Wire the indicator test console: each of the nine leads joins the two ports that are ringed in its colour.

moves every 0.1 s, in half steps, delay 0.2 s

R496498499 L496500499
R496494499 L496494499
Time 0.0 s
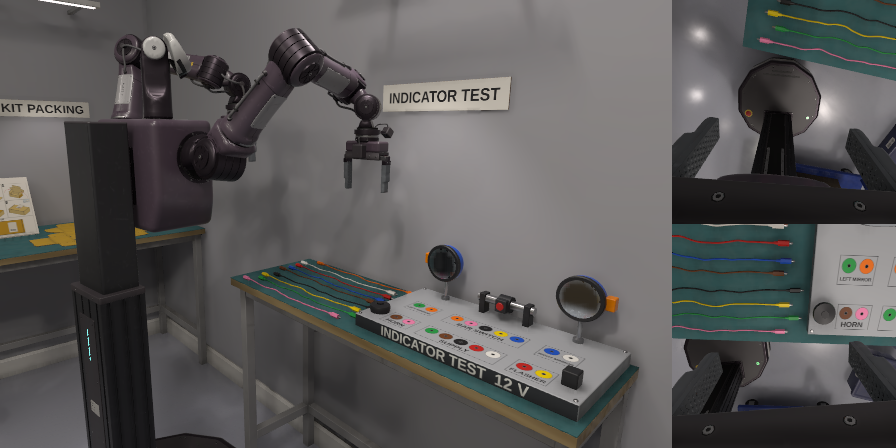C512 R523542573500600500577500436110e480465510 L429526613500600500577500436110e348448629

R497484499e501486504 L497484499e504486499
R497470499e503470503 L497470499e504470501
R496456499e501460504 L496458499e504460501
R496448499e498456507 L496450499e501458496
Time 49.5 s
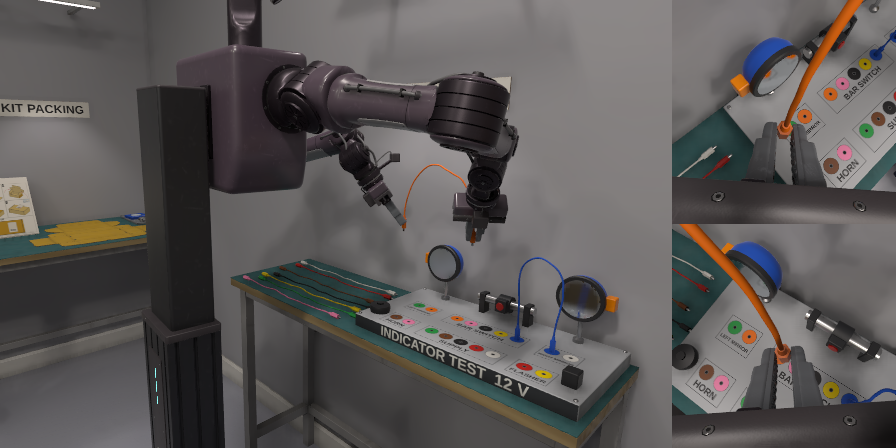C512 R584564526508579561599500486012e546495417 L549564565562579497496499400012e451527615

R499518496499472503500 L516536465500504500500
R501524496499468503500 L520546464
R499532498498468501500 L521556468499502498500
R495542504500472500500 L522560476499502498500
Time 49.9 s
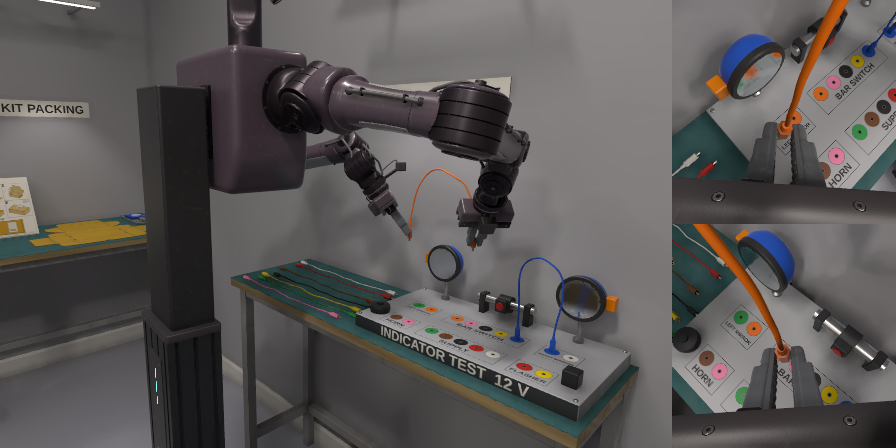C512 R585568525496579561600502504012e548499421 L553571558561579495493499400012e454530611

R493550511500478500500 L522564484e512506486
R490564516500484500500 L522568491
R490574522500488500500 L524570496
R490586526 L523572499
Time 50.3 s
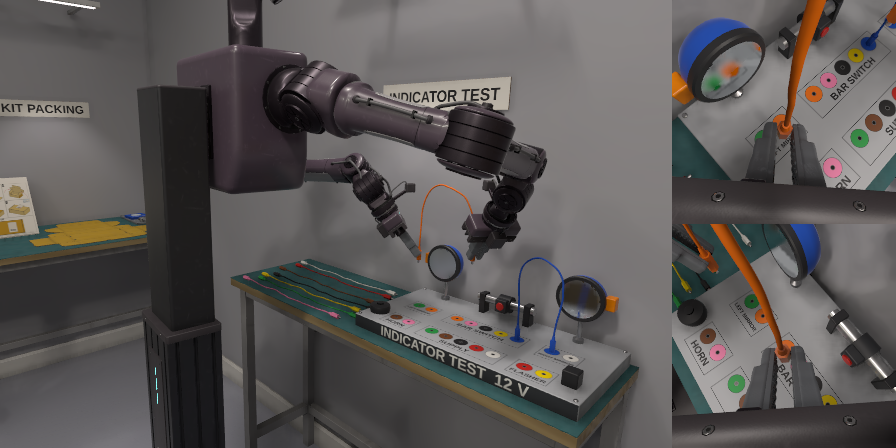C512 R585577526484579560597502523012e551505426 L558583553561579495492499400012e456532608

R488590529499498498500 L521568500
R487584525 L518560498
R488572523 L514550498
R492558520 L510540499e518502484
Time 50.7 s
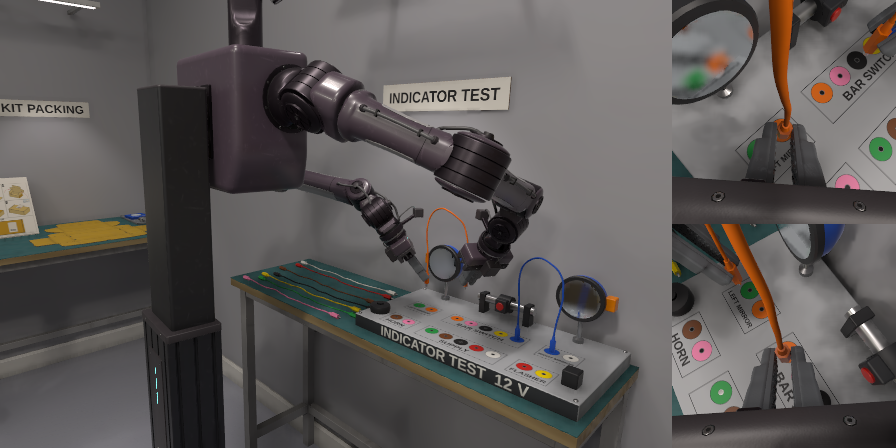C512 R583598533481579559596502529012e553517437 L564601552561579494492499400012e459535603

R492542515 L506530498
R494526508 L503516501
R495514504 L498508501
R496506501500500500500 L497502499
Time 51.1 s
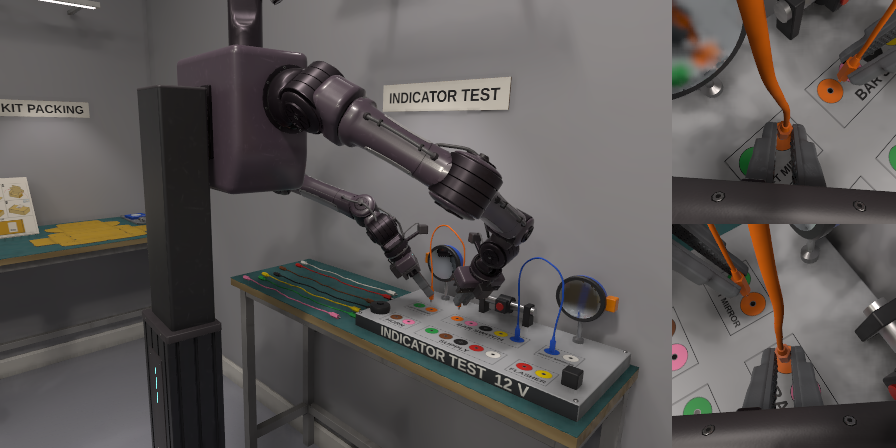C512 R581610536481579558596502529012e552523442 L567610552561579494492499400012e461536600

hold
hold
hold
L496498501
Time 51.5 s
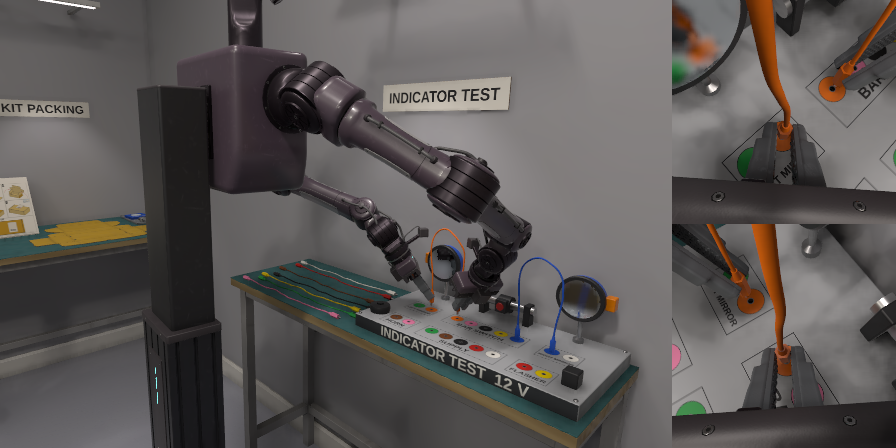C512 R581611537481579558596502529012e552523443 L567610552561579494492499400012e462536600

hold
R496496501
hold
R498496501
L498498501
hold
R498500501
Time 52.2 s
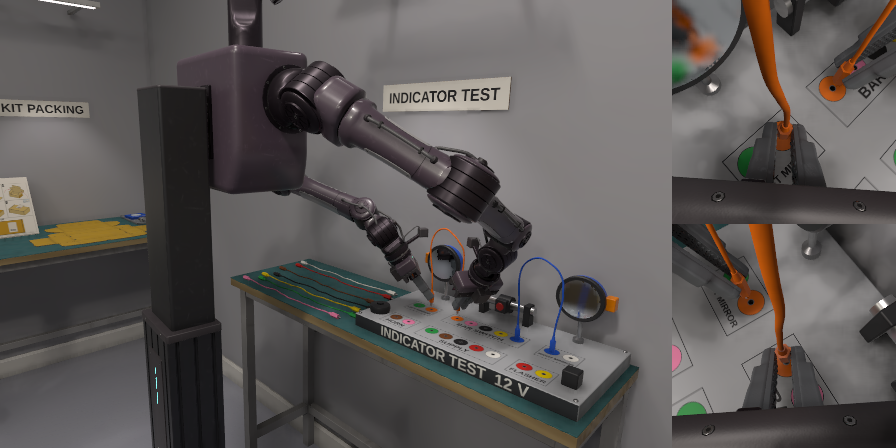C512 R581611537481579558596502529012e552523443 L567610552561579494492499400012e461536600

R497506499 L498504501500502500500
R495512497 L499510498
R495514497 L499512498
R497512499 L496512501
R497510499 L494512502
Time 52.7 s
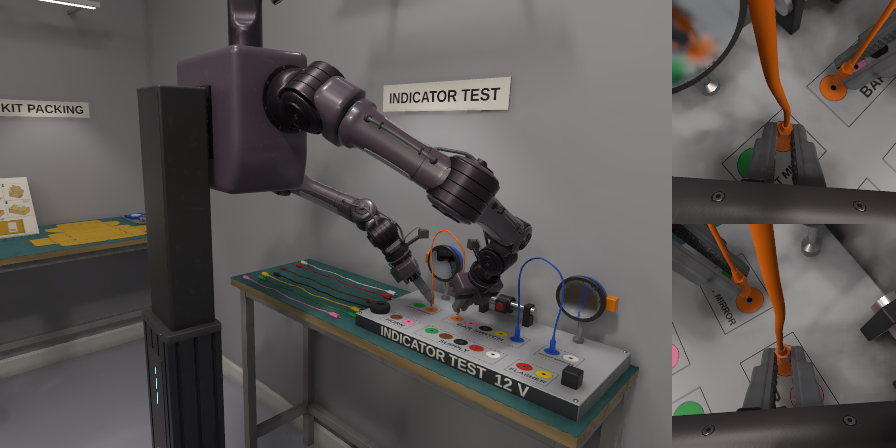C512 R581613537481579559596502529012e552524443 L567612551561579494491499400012e462537599

R496508499498500501500 L496510501
R495510497 L494512502501500502500
R497514497 L494514502501500504500
L494514502
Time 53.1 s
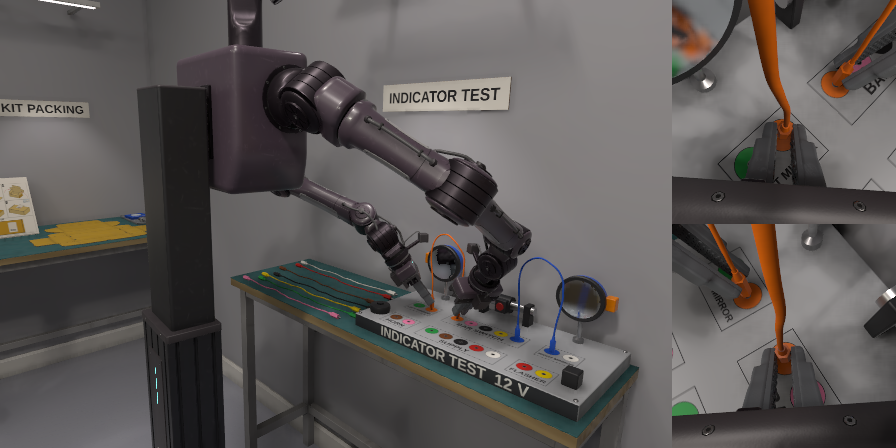C512 R581615537481579558596502528012e552525445 L567614552562579494491499400012e462537598

R495510497
hold
hold
R494514496494500500500 L492516502499500504500
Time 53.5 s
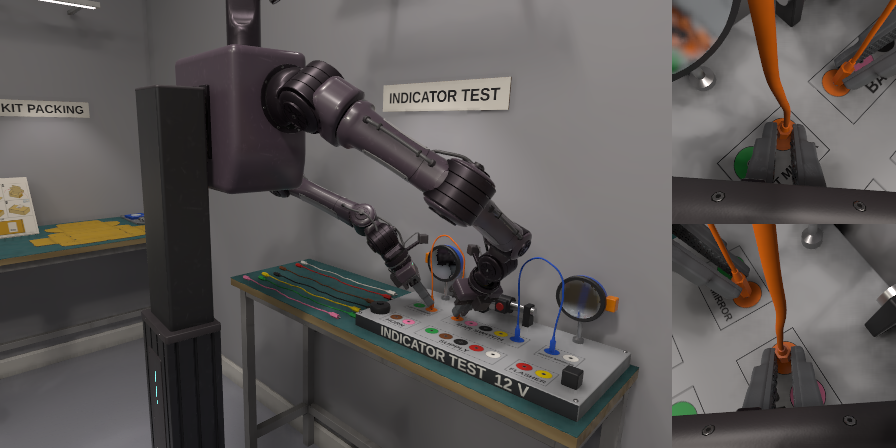C512 R581616537481578559596502529012e552525445 L567615552562579494491499400012e462537598

R494520496 L493520504500500506500
R494522494 L490522503
R494522494 L490520503502500506500
hold
hold
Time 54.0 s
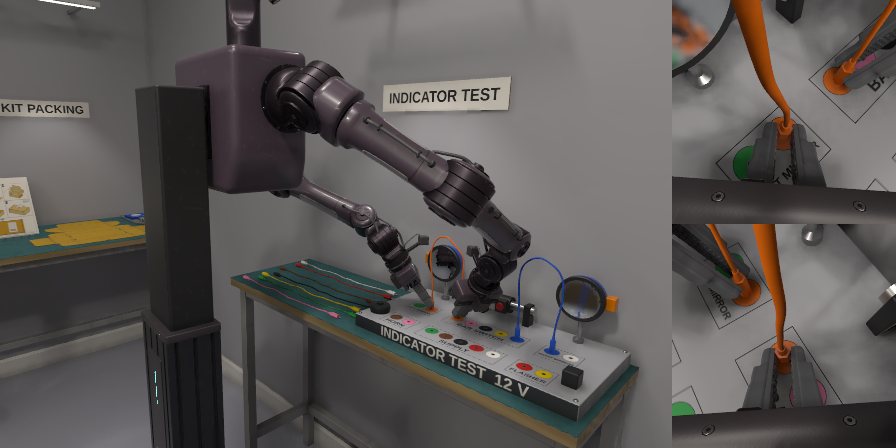C512 R581617537481579559596502528012e552526446 L567616552561579494491499400012e462538597

R493520492 L489524506
hold
R494510496496500501500 L492512502501500504500
R496500499498500501510 L496500501501500502510
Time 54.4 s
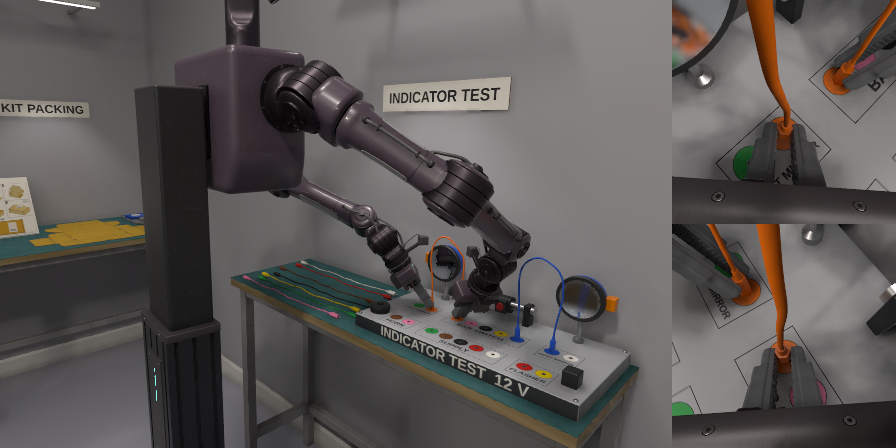C512 R581617537481578559596502529012e552526446 L567616552561579494491499400012e462538597

R496498499498500501508 L498498501500500500508
L498498501500500500500
hold
hold
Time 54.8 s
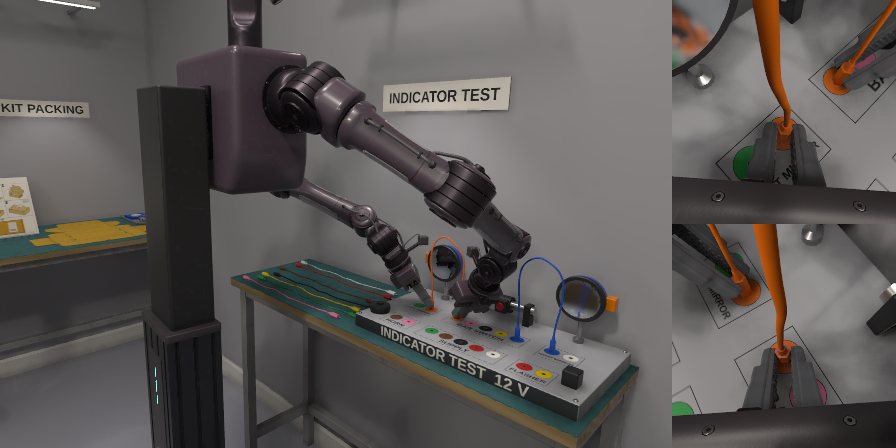C512 R581617537481579559596502528012e552526445 L567616552561579494491499400015e462538598

R498498501
R498496501
R497494499 L494496500
R499490496 L494490500
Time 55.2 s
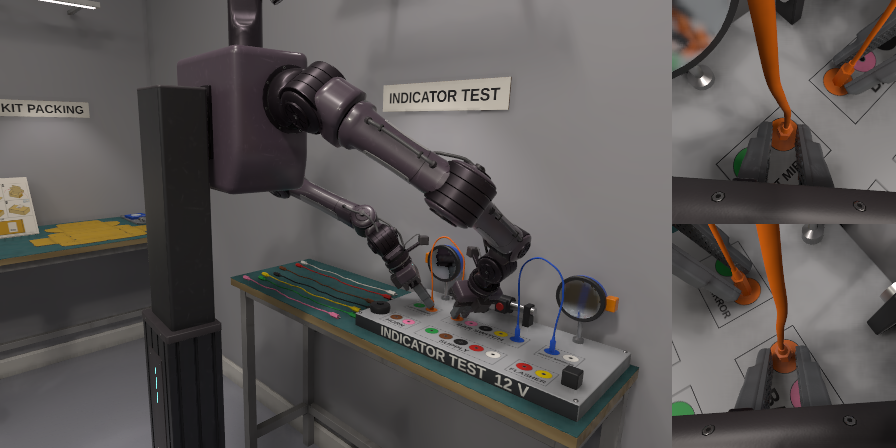C512 R581617537481579558596502529020e552525445 L567616552561579494491499400020e462538598

R498482494 L490482501
R499472492 L486472502e499490515
R501458485 L482458504
R505444482 L478444503
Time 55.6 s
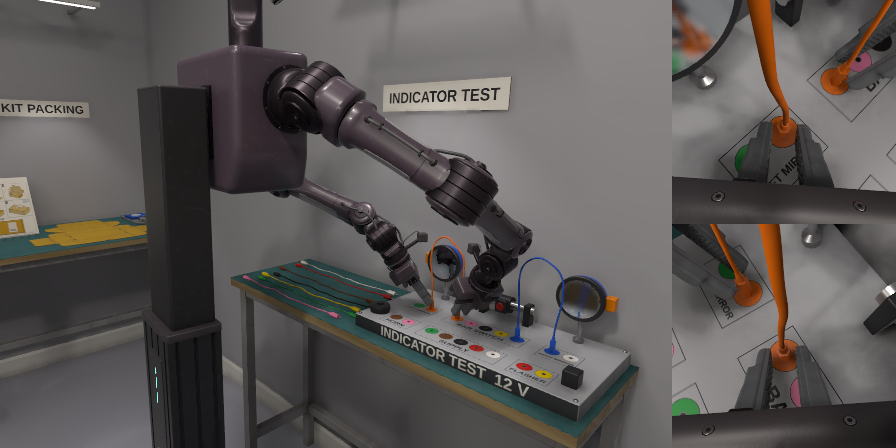C512 R582613535481579558596502529020e552524443 L566612552561579494491499400020e461537600

R505430475e505462471 L473430502
R505418471e504456467 L470418503
R507408470e499456465 L466408507
R505404471502502499500e497456463 L465404509
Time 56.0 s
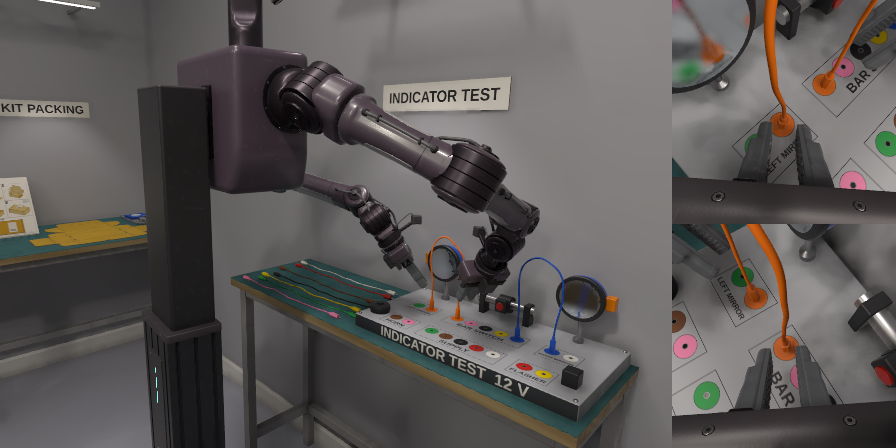C512 R583598530481579558596502528020e552515435 L560597552561579494491499400020e456534606

R504412473500506500500e496456468 L465406515
R504418480500510500500 L464410524500498500500
R503430489500516500500 L466422532
R498442494500520500500 L471434533501498502500
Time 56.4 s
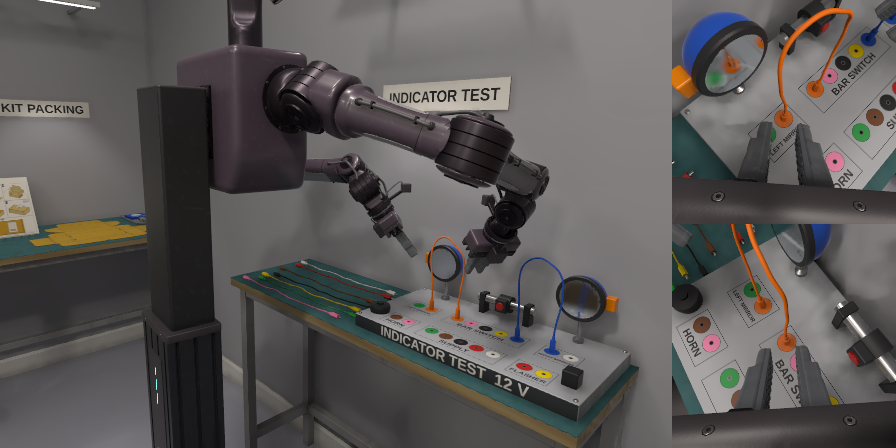C512 R585579524484579559597501524020e551505426 L553577556562579494492499400020e452531612

R496452499500526500500 L476448531501498502500
R496462506501530497500 L482462529500498500500e497480516
R494470508501530497500 L486476523500498500500
R494476508500530500500 L490486516
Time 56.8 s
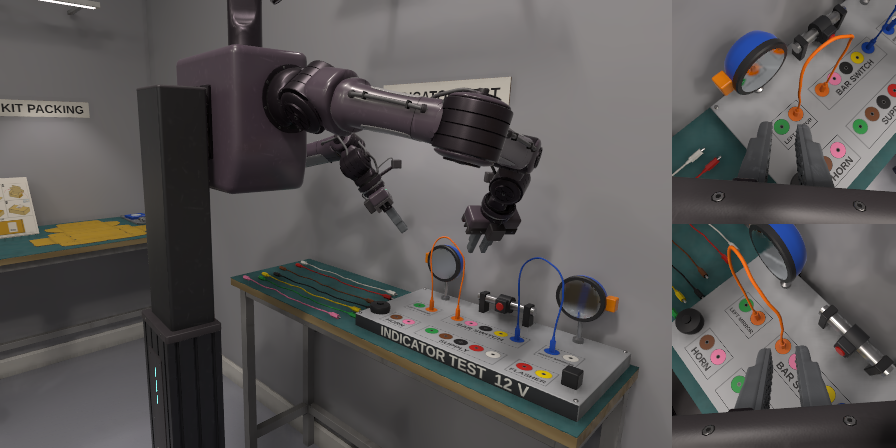C512 R585568524497579561600501505020e547498420 L548565563561579495493500400020e450527615

R496480508500526500500 L494492508
R496486506500520500500
R495490504500514500500
R496492501499508498500
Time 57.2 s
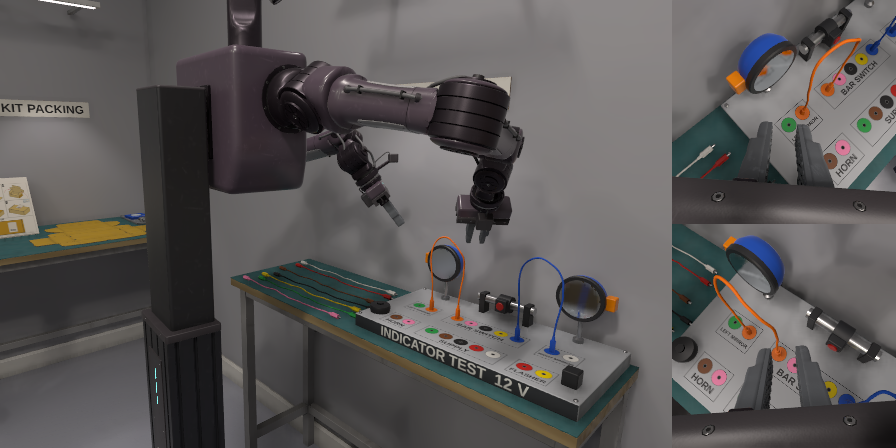C512 R585564526509579561599501485020e546495417 L547563565561579496493500400020e449526617

hold
L496498501
hold
hold
hold
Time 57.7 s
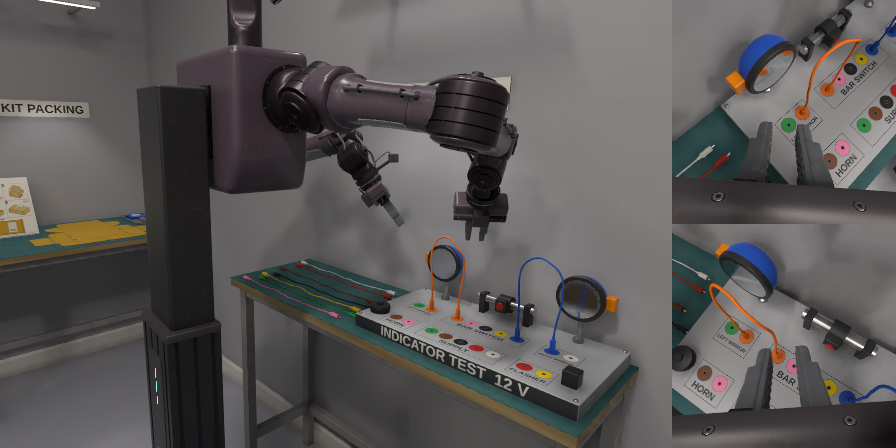C512 R585563526511579560598500482020e545495417 L547563565561579496493500400020e449526617

hold
hold
R496500499
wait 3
B500503501
B501513503
